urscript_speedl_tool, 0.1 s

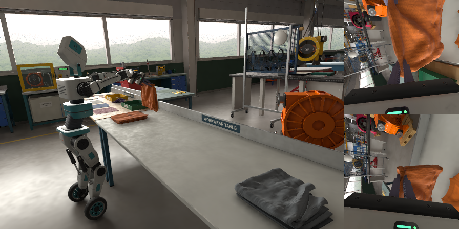R -241 274 2327, 68 57 47, -47 82 -32, 12. L -346 276 2482, 68 56 46, -47 83 -32, 11. Base. Camera 1417, -1 25 97, 100 5 0

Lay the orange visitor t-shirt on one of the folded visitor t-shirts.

speedl(in_tool([0.000, 0.055, 0.035, 0.00, 0.00, 0.00]), a=5) # right
rq_move(241) # right
speedl(in_tool([-0.003, 0.052, 0.039, 0.03, -0.01, 0.01]), a=5) # left
rq_move(249) # left
set_base([0.000, 0.000, 0.00])
